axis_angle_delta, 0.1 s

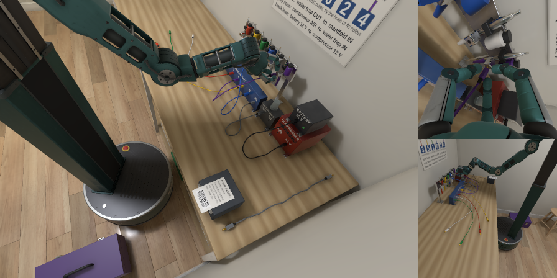R 695 268 942, 81 30 -50, 55 -67 49, 23, tips 0 -21 153, 16 9 152, -17 10 152. Base. Camera 441 -420 1432, 3 55 -84, 99 8 9

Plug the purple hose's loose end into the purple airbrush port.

position: -0.2 -0.2 -0.2; rotation: 0.56 -0.76 0.33 7.6; gripper: 2.5; thumb: 0.0 0.0 0.0; index: 0.2 0.1 0.0; middle: -0.1 0.1 0.0
base: 0.0 0.0 0.0
